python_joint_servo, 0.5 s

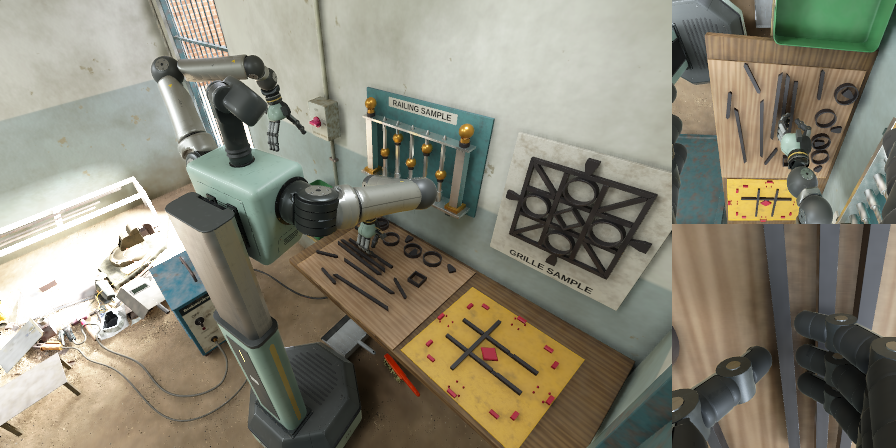R joints 75 26 -105 95 -69 -15 -11, 469 -111 52, 0 0 -100, -98 19 0, 15, tips 0 -17 144, 23 16 147, 0 15 146, -23 15 147. L joints -17 135 39 119 -63 46 -33, 444 246 488, 5 -18 -98, 98 -17 8, 126, tips 0 76 145, 23 -74 147, 0 -74 147, -23 -74 147. Torso joints 838. Base. Camera -403 -732 1058, 57 53 -63, 61 -78 -10
right.servo_j([1.318, 0.456, -1.836, 1.667, -1.212, -0.264, -0.185])
right.gripper.move(0.015)
right.move_thumb(0.000, -0.017, 0.144)
right.move_index(0.023, 0.016, 0.147)
right.move_middle(0.000, 0.015, 0.146)
right.move_ring(-0.023, 0.015, 0.147)
left.servo_j([-0.297, 2.354, 0.688, 2.081, -1.107, 0.796, -0.585])
left.gripper.move(0.126)
left.move_thumb(0.000, 0.076, 0.145)
left.move_index(0.023, -0.074, 0.147)
left.move_middle(0.000, -0.074, 0.147)
left.move_ring(-0.023, -0.074, 0.147)
torso.move(0.838)
base.move(0.000, 0.000, 0.000)

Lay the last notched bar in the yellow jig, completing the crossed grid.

right.servo_j([1.306, 0.452, -1.842, 1.648, -1.200, -0.269, -0.201])
right.move_index(0.023, 0.015, 0.147)
